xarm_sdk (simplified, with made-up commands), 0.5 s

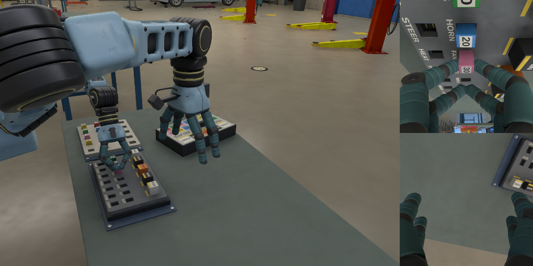R 332 -397 274, 0 0 -100, 0 100 0, 112, tips 19 -66 131, 19 66 131, -19 66 131, -19 -66 131. L 331 -63 50, -13 -44 -89, 95 -30 2, 14, tips 19 15 130, 19 -15 130, -19 -7 128, -19 6 128. Base. Camera -57 -840 599, 61 64 -46, 73 -68 2
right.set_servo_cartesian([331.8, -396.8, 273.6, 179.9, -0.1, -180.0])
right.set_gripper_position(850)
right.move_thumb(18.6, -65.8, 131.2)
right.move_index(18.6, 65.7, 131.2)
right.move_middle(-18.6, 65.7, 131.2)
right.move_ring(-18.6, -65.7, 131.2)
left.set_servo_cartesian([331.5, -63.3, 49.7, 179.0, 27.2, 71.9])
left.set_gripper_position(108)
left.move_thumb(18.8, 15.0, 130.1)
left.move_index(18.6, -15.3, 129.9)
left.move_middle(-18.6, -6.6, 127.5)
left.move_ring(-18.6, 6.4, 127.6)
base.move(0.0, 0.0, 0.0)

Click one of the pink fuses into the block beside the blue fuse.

right.set_servo_cartesian([332.1, -396.8, 273.5, 179.9, -0.1, -180.0])
left.set_servo_cartesian([332.9, -65.6, 38.0, 179.0, 27.2, 71.9])
left.set_gripper_position(3)
left.move_thumb(18.8, -15.2, 111.0)
left.move_index(18.6, 28.8, 95.9)
left.move_middle(-18.6, 29.5, 97.3)
left.move_ring(-18.6, -29.6, 97.3)
base.move(0.1, -0.1, 0.0)
